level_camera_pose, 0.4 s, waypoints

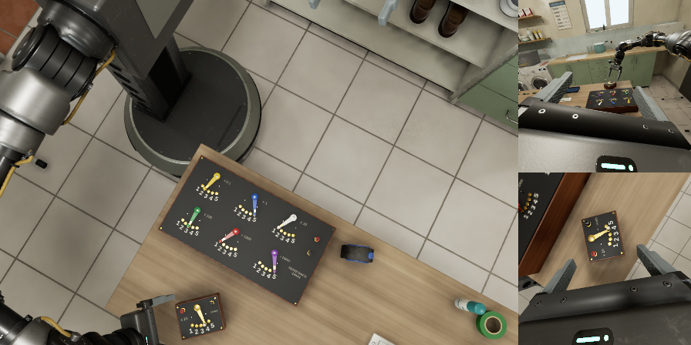R -177 961 -166, 49 87 12, 23 0 -97, 110. L 146 627 378, -45 7 -89, -82 36 44, 110. Camera 1054, 1 98 17, 100 -1 0
R456740208549587512523500403110 L537657345455507411418536544110

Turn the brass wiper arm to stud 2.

R461754210548587512524500403110 L536657345
